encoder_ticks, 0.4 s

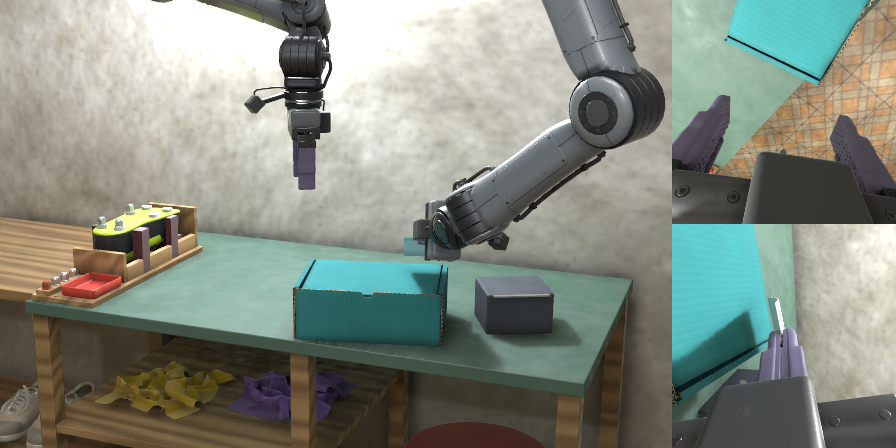R joints -10 32 -65 90 31 4 -63, 310 -51 182, 77 52 -36, 36 12 93, 0. L joints 60 41 -100 121 -75 -35 107, 280 167 278, 1 0 -100, -87 -49 -1, 94. Torso joints 688. Base. Camera -1396 -601 669, 89 38 -25, 39 -92 0
1936,2410,1305,3077,2400,2098,1326,0,2736,2519,907,3426,1197,1654,3263,94,688,0,0,2048

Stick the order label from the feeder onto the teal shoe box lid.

1910,2244,1282,2985,2475,2092,1246,0,2736,2519,907,3426,1198,1654,3262,94,688,0,0,2048
